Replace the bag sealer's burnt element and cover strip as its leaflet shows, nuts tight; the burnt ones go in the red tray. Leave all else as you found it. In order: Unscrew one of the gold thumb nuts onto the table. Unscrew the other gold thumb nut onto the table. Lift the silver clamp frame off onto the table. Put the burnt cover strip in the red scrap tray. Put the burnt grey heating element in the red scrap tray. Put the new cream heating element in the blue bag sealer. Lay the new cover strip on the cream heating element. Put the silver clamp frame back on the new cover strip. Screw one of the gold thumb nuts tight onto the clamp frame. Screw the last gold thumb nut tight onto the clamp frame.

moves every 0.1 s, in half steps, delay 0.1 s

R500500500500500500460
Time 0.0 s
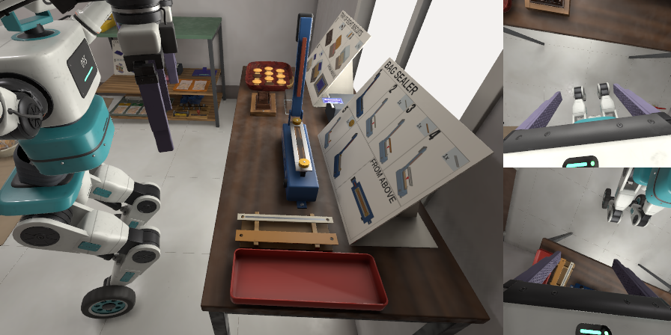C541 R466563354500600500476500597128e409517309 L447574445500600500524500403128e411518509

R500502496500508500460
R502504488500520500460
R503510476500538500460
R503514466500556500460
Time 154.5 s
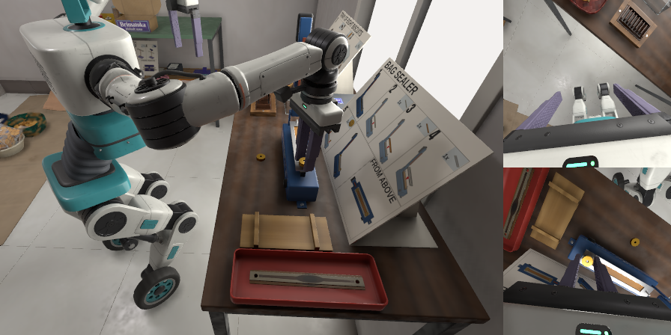C541 R538601373500600500466500594033e474545334 L450574496500600500567500425128e388518537

R500500500500508500500
R500500500500522500500
R500500500500558500500
R500500500500596500500
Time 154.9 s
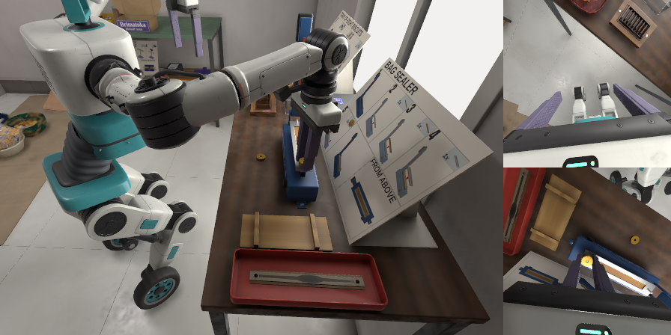C541 R538601373500600500474500596025e474545335 L450574496500600500567500425128e388518537

R500500500500614500500
R500500500500616500500
R500500500500616500500
R500500500500616500500
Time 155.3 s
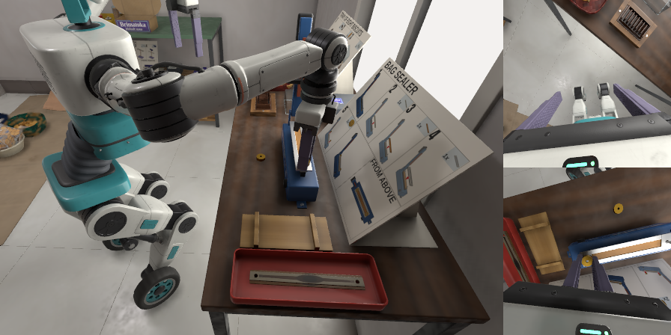C541 R538602373500600500550500587024e473542335 L450574496500600500567500425128e388518537

R500500500500616500500
R500500500500618500500
R500500500500618500500
R500500500500616500500
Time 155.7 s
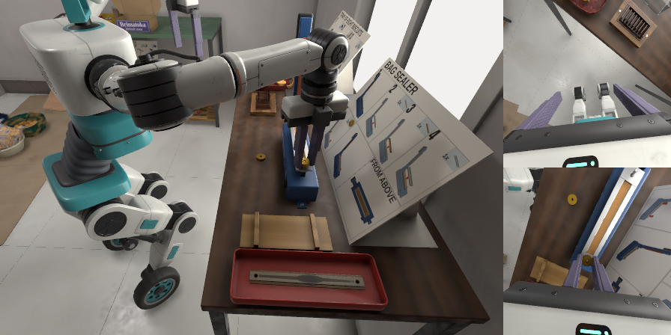C541 R538602373500600500599500516024e472538336 L450574496500600500566500425128e388518537

R500500500500616500500
R500500500500616500500
R500500500500616500500
R500500500500616500500
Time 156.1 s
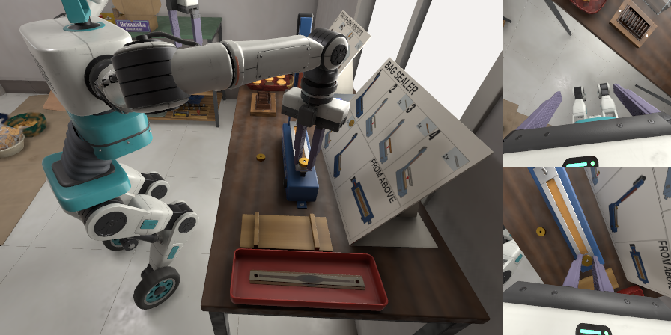C541 R538602373500600500575500434024e471532338 L450574496500600500566500425128e388518537

R500500500500616500500
R500500500500616500500
R500500500500616500500
R500500500500616500500
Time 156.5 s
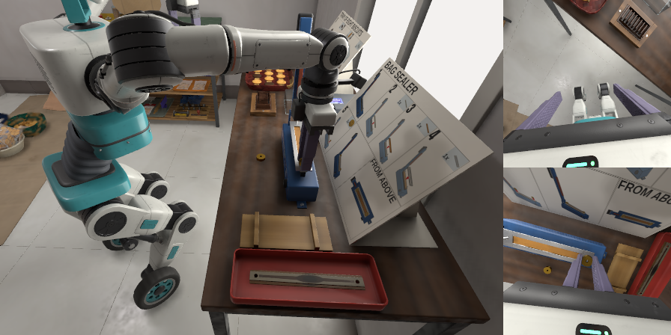C541 R538602373500600500497500400024e470526341 L450574496500600500567500425128e388518537

R500500500500616500500
R500500500500616500500
R500500500500618500500
R500500500500618500500
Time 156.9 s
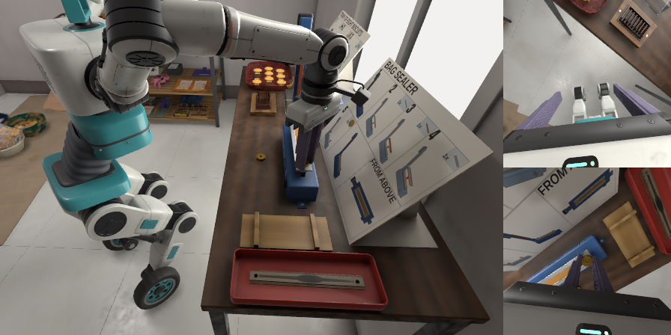C541 R538602373500600500421500439024e469518347 L450574496500600500567500425128e388518537

R500500500500616500500
R500500500500616500500e499480524
R500500500500616500500e499484520
R500500500500608500500
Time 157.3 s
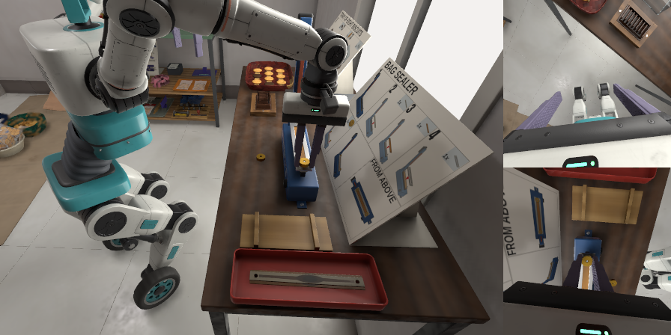C541 R538602373500600500403500523024e469511354 L450574496500600500567500425128e388518537

R500500500500566500500
R500500500500522500500
hold
hold
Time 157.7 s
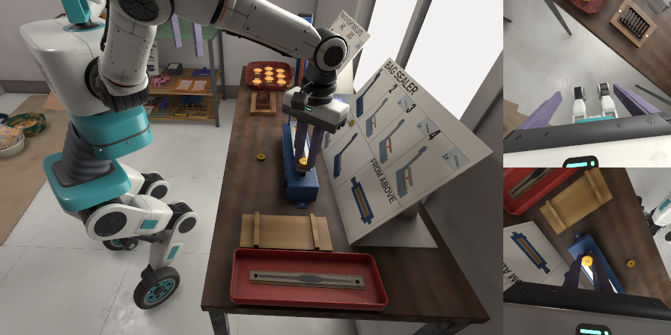C541 R538602373500600500427500568024e469508358 L450574496500600500566500425128e388518537

R500500500500500500510
R500500500500498500509
R500500500500492500500
R500500500500478500500
R500500500500442500500
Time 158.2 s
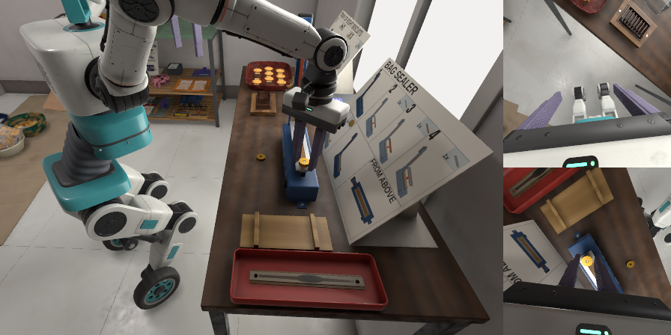C541 R538602373500600500424500565034e469508358 L450574496500600500566500425128e388518537

R500500500500404500500
R500500498500386500500
R500500500500384500500
R500500500500384500500
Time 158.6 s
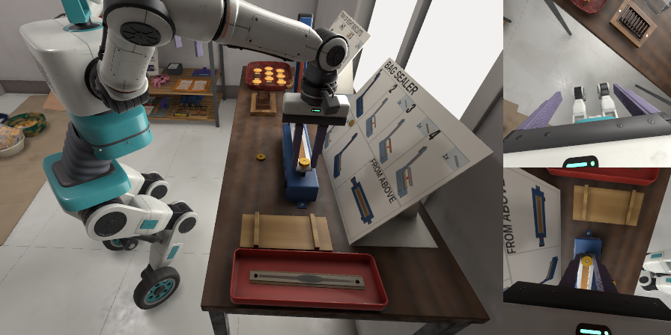C541 R538602373500600500400500499033e469514351 L450574496500600500566500425128e387518537

R500502500500384500500
R500502500500384500500
R500500500500384498500
R500500500500384498500
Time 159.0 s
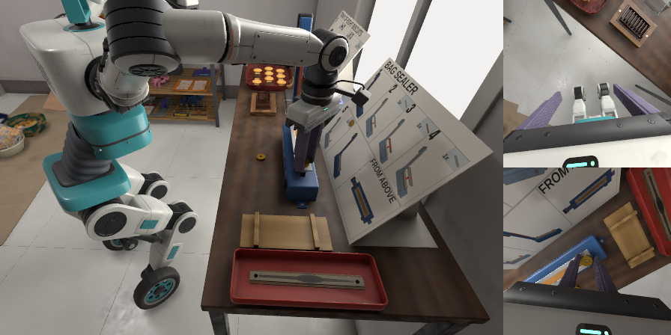C541 R538602373500600500438500422033e470522344 L450574496500600500567500425128e387518537

R500500500500384500500
R500500500498384500500
R500500500500384500500
R500500500500384500500
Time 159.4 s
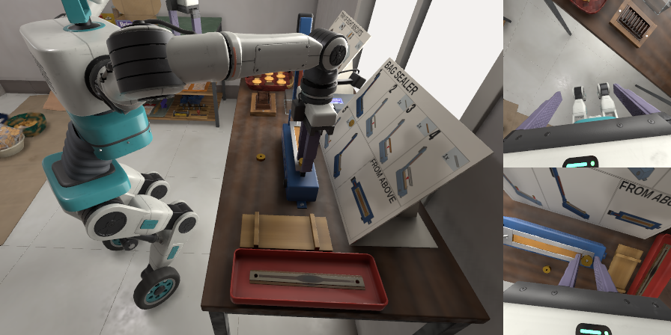C541 R538602373500600500521500402033e470529339 L450574496500600500567500425128e387518537

R500502500500384500500
R500502500500384500500
R500500500500384500500
R500500500500384500500
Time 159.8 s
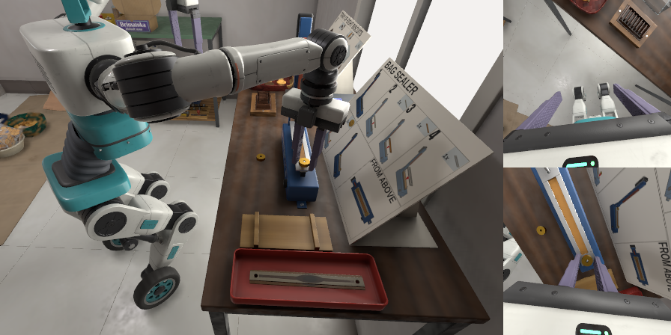C541 R538602373500600500589500454033e472536337 L450574496500600500567500425128e388518537

R500500500498384500500
R500500500498384500500
R500500500500384500500
R500500500500384500500
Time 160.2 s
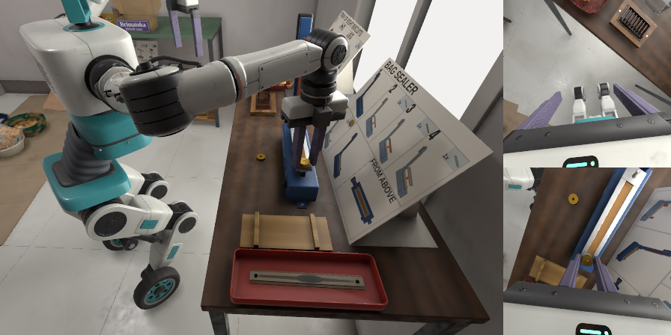C541 R538602373500600500592500539033e473540335 L450574496500600500567500425128e388518537

R500500500500384500500
R498500500500384500500
R500500500498384500500
R500502500498384500500
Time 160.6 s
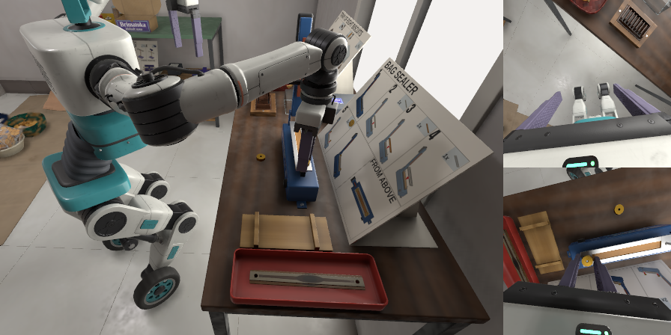C541 R538602373500600500528499596033e473544334 L450574496500600500566500425128e388518537

R500500500500392500500
R500500498500432500500
R500500500
hold
